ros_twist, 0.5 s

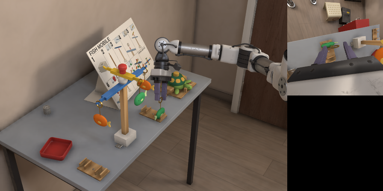R 756 -113 106, -18 51 -84, 15 86 49, 52. Base. Camera 284 1144 1040, 33 -75 -57, -92 -40 0

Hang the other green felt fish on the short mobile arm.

twist: {linear: {x: -0.002, y: 0.005, z: -0.008}, angular: {x: 0.00, y: 0.00, z: 0.00}}
gripper: {position: 0.052}
cmd_vel: {linear: {x: 0.000, y: 0.000}, angular: {z: 0.000}}
